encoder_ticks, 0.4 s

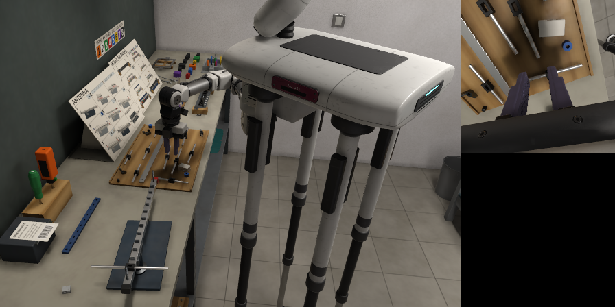R joints 42 91 -84 138 95 -93 -20, 526 149 118, 0 1 -100, -90 -44 -1, 26. Torso joints 678. Base. Camera -476 970 917, 55 -64 -53, -74 -67 4
2525,3084,1091,3620,3128,994,1823,26,678,0,0,2048

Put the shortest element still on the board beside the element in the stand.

2648,3046,1009,3571,3041,1020,1536,26,676,0,0,2048
